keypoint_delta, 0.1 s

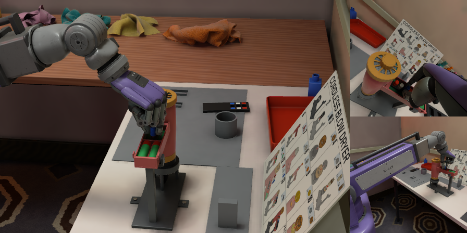R -71 599 1019, 0 100 -1, 97 0 -26, 0, tips 16 41 121, 16 65 123, 7 32 73, -8 29 66, -17 31 58. Base. Camera 795, -2 49 87, 100 4 0

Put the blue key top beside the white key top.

R500500500t500500500i500501500m500500500r500500500l500500500 B500500500
